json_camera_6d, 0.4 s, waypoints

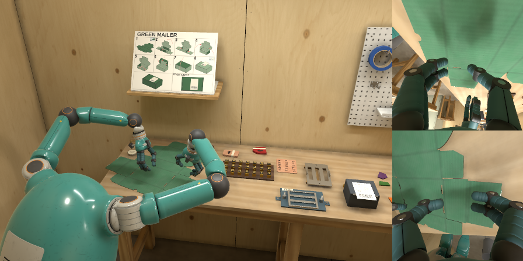R -45 189 1706, -22 69 69, 85 49 -22, 46, tips 0 -32 129, 12 31 131, -12 31 131. L -223 172 1721, 28 93 23, 49 -35 80, 36, tips 0 27 146, 12 -26 147, -12 -26 147. Base. Camera 1863, -2 -88 -47
{"right": {"position": [-0.045, 0.189, 1.706], "rotation": [0.486, -0.540, 0.687, 0.847, 0.485, -0.218], "gripper": 0.046, "thumb": [0.000, -0.032, 0.129], "index": [0.012, 0.031, 0.131], "middle": [-0.012, 0.031, 0.131]}, "left": {"position": [-0.223, 0.172, 1.721], "rotation": [-0.823, 0.113, 0.557, 0.491, -0.350, 0.798], "gripper": 0.036, "thumb": [0.000, 0.027, 0.146], "index": [0.012, -0.026, 0.147], "middle": [-0.012, -0.026, 0.147]}, "base": [0.000, 0.000, 0.000]}

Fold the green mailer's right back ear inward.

{"right": {"position": [-0.040, 0.196, 1.762], "rotation": [0.484, -0.544, 0.685, 0.849, 0.480, -0.219], "gripper": 0.046, "thumb": [0.000, -0.032, 0.129], "index": [0.012, 0.031, 0.131], "middle": [-0.012, 0.031, 0.131]}, "left": {"position": [-0.209, 0.189, 1.750], "rotation": [-0.824, 0.107, 0.556, 0.491, -0.354, 0.796], "gripper": 0.037, "thumb": [0.000, 0.027, 0.146], "index": [0.012, -0.026, 0.147], "middle": [-0.012, -0.026, 0.147]}, "base": [0.000, 0.000, 0.000]}
